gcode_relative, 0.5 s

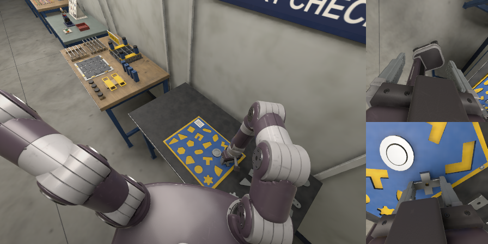R 379 -211 27, 1 0 -100, 31 -95 0, 55. L 169 461 195, 0 0 -100, 84 -54 0, 94. Base. Camera 15 11 873, 59 8 -80, 13 -99 0

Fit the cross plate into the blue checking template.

T1 G91 G1 X-0.1 Y-0.1 Z-1.4 A0.0 B0.0 C0.0 S70.4
